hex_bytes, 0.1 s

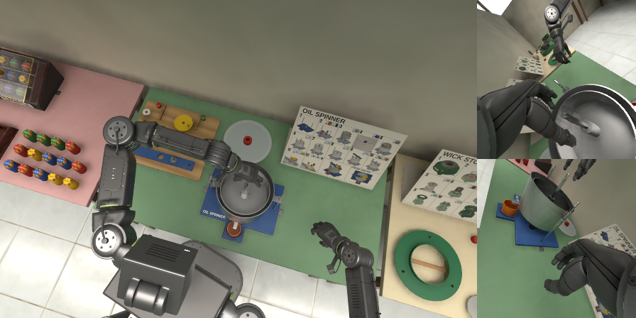R 326 1087 117, 0 100 0, -51 0 86, 28, tips 13 19 104, 18 60 106, 3 60 105, -11 60 102, -23 62 92. L 64 982 292, 4 100 0, -98 4 21, 64, tips 12 3 105, 16 -83 106, 3 -63 103, -8 -34 55, -18 -33 50. Base. Camera 2055, 3 93 36, 100 -3 0

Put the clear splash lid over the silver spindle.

800800800800800800A678008008008008008008008008008008008008008008008008008008008008000008008008008008008008047BD7EB800800800800800800800800800
